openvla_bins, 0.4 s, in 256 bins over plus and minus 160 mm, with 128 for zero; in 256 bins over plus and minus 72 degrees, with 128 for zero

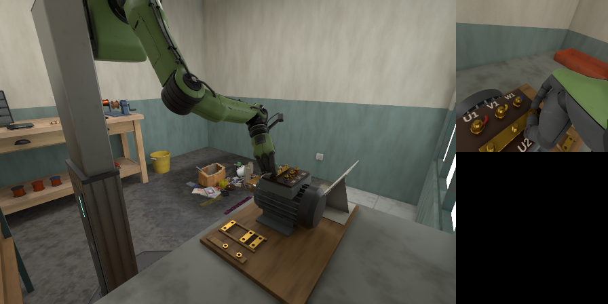R 151 72 659, 34 93 13, -23 22 -95, 3, tips 16 34 107, 18 58 108, 6 45 63, -11 43 56. Base. Camera 469, -1 -95 -32

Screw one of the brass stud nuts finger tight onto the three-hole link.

128 128 128 128 136 129 12 127 123 131 127 134 131 128 128 128 128 128 128 128 128 128
